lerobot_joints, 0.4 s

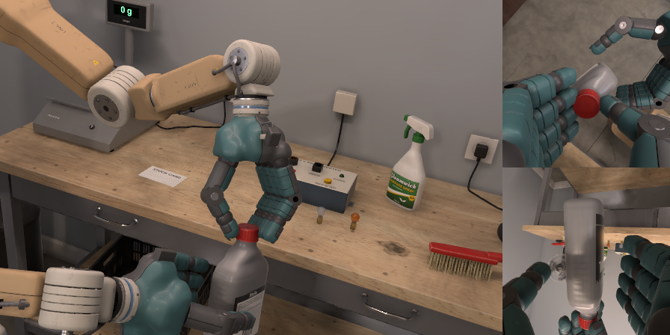R joints 34 3 67 58 -64 -162, 687 23 192, 39 79 -47, -92 38 -13, 99, tips 0 -65 180, 43 60 184, 14 60 184, -14 60 184, -43 60 184. L joints 54 13 69 -145 102 -121, 701 117 298, 22 -35 -91, -77 -63 6, 28, tips 0 31 180, 43 -23 183, 14 -23 183, -14 -23 183, -43 -23 183. Torso joints 732. Camera 949 -629 795, -29 85 -45, 92 37 10
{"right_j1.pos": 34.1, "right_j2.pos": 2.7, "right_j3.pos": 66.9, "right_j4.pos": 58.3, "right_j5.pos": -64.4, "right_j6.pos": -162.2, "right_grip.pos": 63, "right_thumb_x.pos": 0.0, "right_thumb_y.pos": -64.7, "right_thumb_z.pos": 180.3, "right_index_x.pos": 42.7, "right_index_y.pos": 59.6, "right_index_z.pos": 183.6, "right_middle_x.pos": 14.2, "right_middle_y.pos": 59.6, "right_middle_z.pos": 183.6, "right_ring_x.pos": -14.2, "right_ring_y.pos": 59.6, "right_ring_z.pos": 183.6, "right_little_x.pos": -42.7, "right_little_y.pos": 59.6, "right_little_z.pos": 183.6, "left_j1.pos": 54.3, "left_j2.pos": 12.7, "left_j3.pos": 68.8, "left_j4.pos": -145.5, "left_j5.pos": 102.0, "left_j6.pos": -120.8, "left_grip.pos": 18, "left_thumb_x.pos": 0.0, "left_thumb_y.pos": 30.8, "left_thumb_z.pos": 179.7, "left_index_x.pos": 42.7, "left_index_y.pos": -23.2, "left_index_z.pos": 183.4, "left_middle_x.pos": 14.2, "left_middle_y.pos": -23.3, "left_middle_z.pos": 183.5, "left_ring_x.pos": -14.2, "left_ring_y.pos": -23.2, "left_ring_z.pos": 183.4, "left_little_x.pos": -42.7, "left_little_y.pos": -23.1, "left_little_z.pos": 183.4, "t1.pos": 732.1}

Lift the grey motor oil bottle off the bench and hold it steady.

{"right_j1.pos": 41.5, "right_j2.pos": -0.8, "right_j3.pos": 53.3, "right_j4.pos": 58.0, "right_j5.pos": -57.8, "right_j6.pos": -166.2, "right_grip.pos": 40, "right_thumb_x.pos": 0.0, "right_thumb_y.pos": -46.5, "right_thumb_z.pos": 180.3, "right_index_x.pos": 42.7, "right_index_y.pos": 40.2, "right_index_z.pos": 183.7, "right_middle_x.pos": 14.2, "right_middle_y.pos": 40.2, "right_middle_z.pos": 183.7, "right_ring_x.pos": -14.2, "right_ring_y.pos": 40.2, "right_ring_z.pos": 183.7, "right_little_x.pos": -42.7, "right_little_y.pos": 40.2, "right_little_z.pos": 183.7, "left_j1.pos": 54.1, "left_j2.pos": 12.8, "left_j3.pos": 69.3, "left_j4.pos": -145.1, "left_j5.pos": 102.2, "left_j6.pos": -120.6, "left_grip.pos": 9, "left_thumb_x.pos": 0.0, "left_thumb_y.pos": 8.8, "left_thumb_z.pos": 172.3, "left_index_x.pos": 42.7, "left_index_y.pos": -14.0, "left_index_z.pos": 180.4, "left_middle_x.pos": 14.2, "left_middle_y.pos": -12.4, "left_middle_z.pos": 180.3, "left_ring_x.pos": -14.2, "left_ring_y.pos": -12.4, "left_ring_z.pos": 180.3, "left_little_x.pos": -42.7, "left_little_y.pos": -14.0, "left_little_z.pos": 180.4, "t1.pos": 732.2}
